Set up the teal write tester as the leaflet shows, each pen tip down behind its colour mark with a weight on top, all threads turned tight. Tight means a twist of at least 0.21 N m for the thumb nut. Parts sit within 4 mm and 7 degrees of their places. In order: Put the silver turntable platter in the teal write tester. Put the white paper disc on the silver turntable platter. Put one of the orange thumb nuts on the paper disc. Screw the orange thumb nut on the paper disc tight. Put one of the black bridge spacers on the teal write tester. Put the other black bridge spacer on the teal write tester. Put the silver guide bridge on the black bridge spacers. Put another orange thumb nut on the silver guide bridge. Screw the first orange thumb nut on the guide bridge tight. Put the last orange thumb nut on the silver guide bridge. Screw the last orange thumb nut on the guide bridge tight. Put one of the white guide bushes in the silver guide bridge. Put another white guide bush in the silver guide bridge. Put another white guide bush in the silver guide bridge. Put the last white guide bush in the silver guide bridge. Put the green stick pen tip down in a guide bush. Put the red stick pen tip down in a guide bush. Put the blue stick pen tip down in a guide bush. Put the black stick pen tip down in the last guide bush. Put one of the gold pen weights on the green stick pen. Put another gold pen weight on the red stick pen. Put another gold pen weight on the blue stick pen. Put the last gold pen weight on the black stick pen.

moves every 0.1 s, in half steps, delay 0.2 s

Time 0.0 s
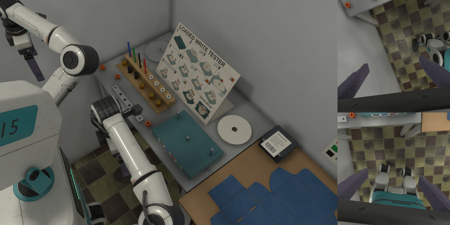C556 R461715350500600500542500409128e496659285 L377702435500600500542500409128e437647392

hold
B501500505
B505500518
B510500534
L500502502 B515501549
B518501560
R500500502 L498500502 B519501565
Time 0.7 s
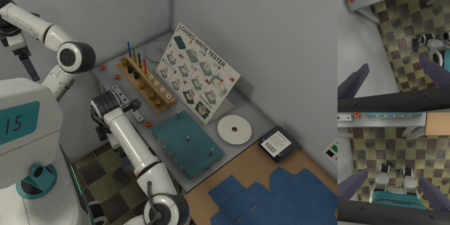C556 R460715357500600500550500414128e501659296 L368702434500600500550500414128e432647397

R498500502 B519501565
B518501560
B514501549
B510500535
B505500518
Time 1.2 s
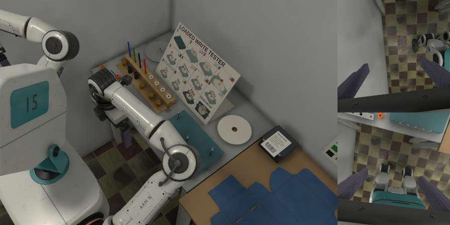C556 R455715376500600500569500427128e509659325 L348702430500600500569500427128e419647408

R503500497 L502500498 B506500499
B517500478
B533499460
L509500506 B545498447
R507502504 L509500506 B549498443
